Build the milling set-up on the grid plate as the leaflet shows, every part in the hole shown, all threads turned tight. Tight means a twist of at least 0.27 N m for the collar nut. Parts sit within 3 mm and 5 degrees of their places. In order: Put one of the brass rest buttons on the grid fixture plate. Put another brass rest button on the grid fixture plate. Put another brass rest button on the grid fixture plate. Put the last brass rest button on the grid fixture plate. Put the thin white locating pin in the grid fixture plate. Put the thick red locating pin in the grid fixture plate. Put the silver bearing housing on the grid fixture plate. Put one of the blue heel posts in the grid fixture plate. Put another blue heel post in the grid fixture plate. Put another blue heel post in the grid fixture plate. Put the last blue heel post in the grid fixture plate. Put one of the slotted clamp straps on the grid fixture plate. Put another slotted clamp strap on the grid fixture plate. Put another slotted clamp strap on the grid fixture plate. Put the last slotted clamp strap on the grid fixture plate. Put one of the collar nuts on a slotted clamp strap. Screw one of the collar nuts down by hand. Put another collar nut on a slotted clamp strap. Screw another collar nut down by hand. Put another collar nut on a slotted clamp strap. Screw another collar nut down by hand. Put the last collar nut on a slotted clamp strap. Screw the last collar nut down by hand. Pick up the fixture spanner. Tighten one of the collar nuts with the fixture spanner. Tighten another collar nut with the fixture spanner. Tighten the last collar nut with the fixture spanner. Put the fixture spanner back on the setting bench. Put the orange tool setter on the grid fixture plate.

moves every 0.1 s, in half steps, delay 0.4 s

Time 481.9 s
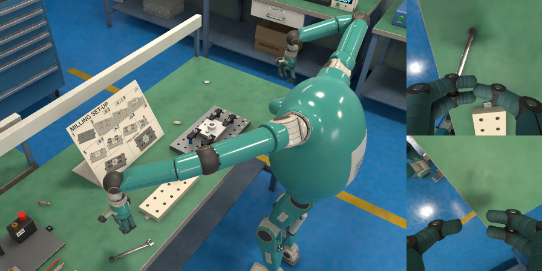C541 R606794686500600500465500594030t500476630i512523631m488523630e677713682 L426803464500600500430500571000t500507629i512495631m488496631e499733478

L514550479500526500500t500515502m500488500
L514560479500530500500i500488501m500487501
L514552481500528500500t500506500
L510538486500520500500t500502499
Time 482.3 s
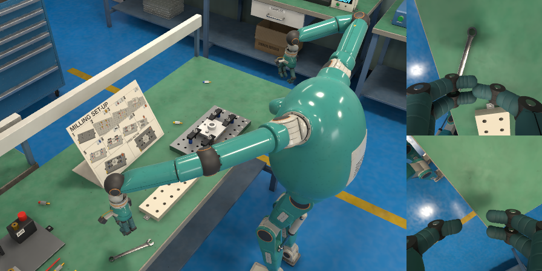C541 R606794686500600500465500594030t500476630i512523631m488523630e677713682 L427805463499600500434499575000t500507629i512494630m488495630e499733477

L506518493
hold
L500500500
hold
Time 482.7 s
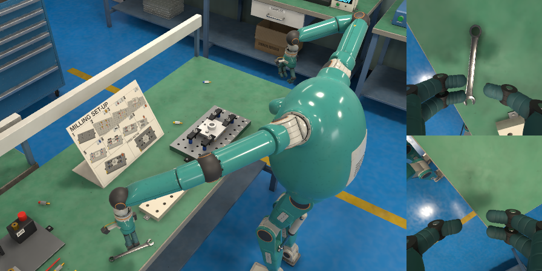C541 R606794686500600500465500594030t500476630i512523631m488523630e677713682 L430817459500600500451500587022t500521630i512482631m488482631e500738475

hold
L500518500500502500500
L500536500
L500546500
L501546498
L500540500
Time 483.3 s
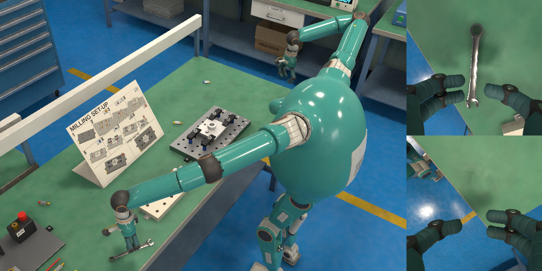C541 R606794686500600500465500594030t500476630i512523631m488523630e677713682 L430818458500600500452500588023t500521630i512480631m488480631e501739474

L500528500
L500514500
L500504500
hold
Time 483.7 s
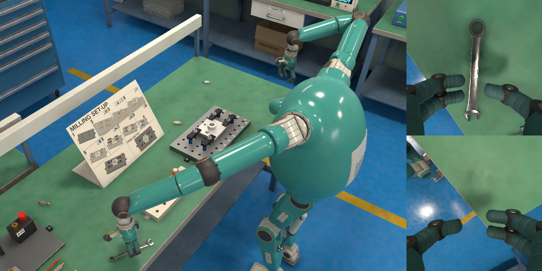C541 R606794686500600500465500594030t500476630i512523631m488523630e677713682 L431828458500600500453500588023t500521630i512480631m488480631e499745477

hold
hold
L500502500
hold
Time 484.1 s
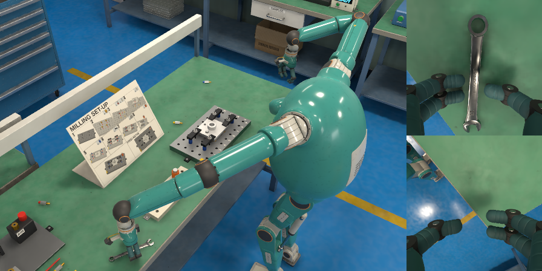C541 R606794686500600500465500594030t500476630i512523631m488523630e677713682 L431831458500600500453500588023t500521630i512480631m488480631e499749478

L500504500
hold
L500504500
hold
L500504500
hold
